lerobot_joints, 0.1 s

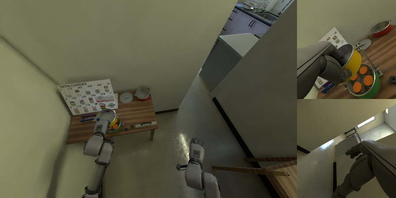R joints -29 12 132 159 54 -170, 362 -267 156, 25 -40 -88, 96 2 27, 96, tips 15 -12 123, 26 105 124, 5 106 125, -16 106 122, -40 102 103. L joints -24 4 127 -19 -55 27, 381 335 188, 25 11 -96, -91 -32 -27, 0, tips 16 -41 122, 21 -55 125, 5 -51 124, -12 -61 121, -31 -59 109. Torso joints 587. Base. Head 12 58. Camera 228 14 886, 53 11 -84, 21 -98 0
{"right_j1.pos": -28.6, "right_j2.pos": 12.5, "right_j3.pos": 131.8, "right_j4.pos": 159.4, "right_j5.pos": 53.5, "right_j6.pos": -170.1, "right_grip.pos": 100, "right_thumb_x.pos": 15.0, "right_thumb_y.pos": -12.1, "right_thumb_z.pos": 123.1, "right_index_x.pos": 25.9, "right_index_y.pos": 105.4, "right_index_z.pos": 124.4, "right_middle_x.pos": 5.0, "right_middle_y.pos": 106.3, "right_middle_z.pos": 125.3, "right_ring_x.pos": -16.1, "right_ring_y.pos": 106.2, "right_ring_z.pos": 121.7, "right_little_x.pos": -39.7, "right_little_y.pos": 102.0, "right_little_z.pos": 103.2, "left_j1.pos": -24.0, "left_j2.pos": 3.9, "left_j3.pos": 127.2, "left_j4.pos": -19.0, "left_j5.pos": -54.9, "left_j6.pos": 26.6, "left_grip.pos": 0, "left_thumb_x.pos": 15.6, "left_thumb_y.pos": -41.4, "left_thumb_z.pos": 122.5, "left_index_x.pos": 21.1, "left_index_y.pos": -54.9, "left_index_z.pos": 125.3, "left_middle_x.pos": 5.0, "left_middle_y.pos": -50.7, "left_middle_z.pos": 123.5, "left_ring_x.pos": -12.0, "left_ring_y.pos": -60.9, "left_ring_z.pos": 121.0, "left_little_x.pos": -30.6, "left_little_y.pos": -58.9, "left_little_z.pos": 108.7, "t1.pos": 586.7, "forward.pos": 0.0, "left.pos": 0.0, "turn_left.pos": 0.0, "pan.pos": 11.8, "tilt.pos": 57.5}

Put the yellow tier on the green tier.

{"right_j1.pos": -28.6, "right_j2.pos": 12.4, "right_j3.pos": 131.8, "right_j4.pos": 159.4, "right_j5.pos": 53.5, "right_j6.pos": -170.1, "right_grip.pos": 100, "right_thumb_x.pos": 15.0, "right_thumb_y.pos": -12.0, "right_thumb_z.pos": 123.1, "right_index_x.pos": 25.9, "right_index_y.pos": 105.4, "right_index_z.pos": 124.4, "right_middle_x.pos": 5.0, "right_middle_y.pos": 106.3, "right_middle_z.pos": 125.3, "right_ring_x.pos": -16.1, "right_ring_y.pos": 106.2, "right_ring_z.pos": 121.8, "right_little_x.pos": -39.7, "right_little_y.pos": 102.0, "right_little_z.pos": 103.2, "left_j1.pos": -24.4, "left_j2.pos": 4.0, "left_j3.pos": 125.1, "left_j4.pos": -19.8, "left_j5.pos": -52.3, "left_j6.pos": 27.9, "left_grip.pos": 0, "left_thumb_x.pos": 23.6, "left_thumb_y.pos": -86.5, "left_thumb_z.pos": 89.4, "left_index_x.pos": 18.1, "left_index_y.pos": -21.7, "left_index_z.pos": 104.2, "left_middle_x.pos": 5.0, "left_middle_y.pos": -37.5, "left_middle_z.pos": 115.4, "left_ring_x.pos": -11.1, "left_ring_y.pos": -53.4, "left_ring_z.pos": 118.1, "left_little_x.pos": -32.6, "left_little_y.pos": -56.9, "left_little_z.pos": 108.7, "t1.pos": 586.8, "forward.pos": 0.0, "left.pos": 0.0, "turn_left.pos": 0.0, "pan.pos": 11.8, "tilt.pos": 57.5}
